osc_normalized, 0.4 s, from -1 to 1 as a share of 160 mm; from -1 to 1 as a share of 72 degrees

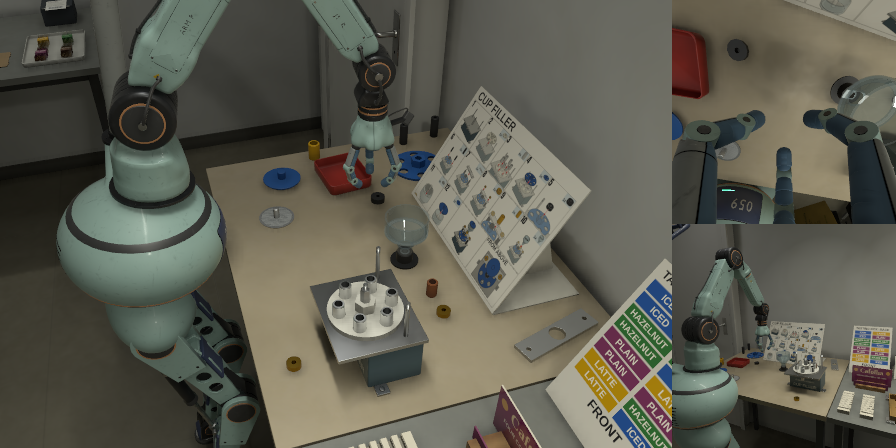R 415 -48 946, 0 0 -100, -25 -97 0, 46, tips 0 -31 146, 27 16 146, -27 16 147. Base. Camera 25 -1126 1727, 22 75 -62, 96 -29 -2

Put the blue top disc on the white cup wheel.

[0.390, 0.448, -0.104, -0.004, -0.003, 0.144, 0.35, 0.000, 0.000, 0.000, 0.000, 0.000, 0.000, 0.000, 0.000, 0.000, 0.000, 0.000, 0.000]
